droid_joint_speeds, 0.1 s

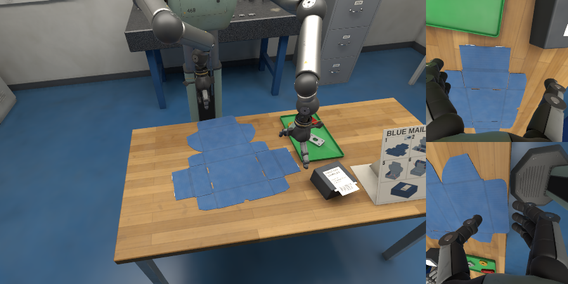R joints 88 -8 -131 130 -68 -36 47, 258 -42 125, 21 0 -98, -98 1 -21, 55, tips 0 -37 145, 23 35 146, 0 35 146, -23 35 146. L joints 86 22 -126 56 -56 16 -48, 646 272 110, 1 1 -100, 100 3 1, 126, tips 0 94 133, 23 -92 135, 0 -92 135, -23 -92 135. Torso joints 888. Base. Camera 1241 -154 869, -68 10 -72, 19 98 -4

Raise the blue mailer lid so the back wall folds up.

[0.00, 0.00, 0.00, 0.00, 0.00, 0.00, 0.00, 0.56, 0.000, 0.000, 0.000, 0.000, 0.000, 0.000, 0.000, 0.000, 0.000, 0.000, 0.000, 0.000, -0.18, -0.02, 0.03, -0.06, 0.11, -0.08, 0.08, 0.00, 0.000, 0.000, 0.000, 0.000, 0.000, 0.000, 0.000, 0.000, 0.000, 0.000, 0.000, 0.000, 0.000, 0.000, 0.000, 0.00]
